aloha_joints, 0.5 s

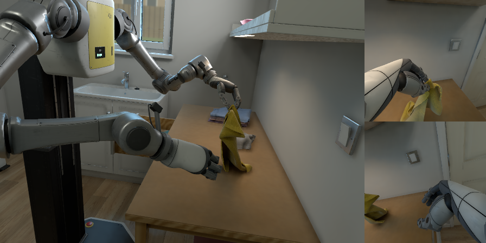R joints -6 59 -17 124 46 -31 70, 535 -313 1040, 18 74 -64, 97 -25 -1, 43, tips 14 21 134, 25 80 135, 7 80 135, -12 81 131. L joints 28 34 -42 122 15 -66 81, 619 58 1103, 17 -57 -81, -99 -10 -13, 0, tips 19 -54 132, 25 -71 135, 6 -68 135, -12 -66 131. Torso joints 897. Base. Camera 540 -911 1363, -10 94 -33, 99 13 8
[0.487, 0.588, -0.731, 2.130, 0.264, -1.149, 1.421, 0.00, 0.019, -0.054, 0.132, 0.025, -0.071, 0.135, 0.006, -0.068, 0.135, -0.012, -0.066, 0.131, -0.112, 1.023, -0.295, 2.156, 0.798, -0.542, 1.225, 0.41, 0.014, 0.021, 0.134, 0.025, 0.080, 0.135, 0.007, 0.080, 0.135, -0.012, 0.081, 0.131, 0.897, 0.000, 0.000, 0.000]

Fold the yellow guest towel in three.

[0.483, 0.591, -0.730, 2.141, 0.260, -1.152, 1.423, 0.00, 0.022, -0.079, 0.118, 0.023, -0.055, 0.130, 0.006, -0.059, 0.132, -0.012, -0.066, 0.131, -0.121, 1.023, -0.288, 2.167, 0.791, -0.543, 1.228, 0.41, 0.014, 0.021, 0.133, 0.025, 0.080, 0.135, 0.007, 0.080, 0.135, -0.012, 0.081, 0.131, 0.897, -0.008, 0.002, 0.000]
